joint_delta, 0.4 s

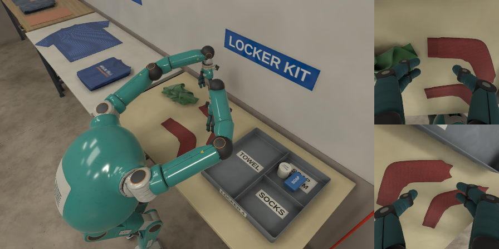R joints 131 45 -72 79 -77 102 27, 553 -45 957, 0 1 -100, -79 -61 0, 76, tips 0 -47 145, 12 46 147, -12 46 147. L joints 134 47 -85 41 -77 102 -64, 676 208 966, 0 0 -100, 3 -100 0, 63, tips 0 40 146, 12 -40 146, -12 -40 146. Torso joints 332. Base. Camera 18 -748 1856, 33 61 -72, 86 -50 -3

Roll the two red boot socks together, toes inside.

R501499500500500501500501t500499500i500500500m500500500 L500503501504500499502501t500500500i500500500m500500500 B501500484
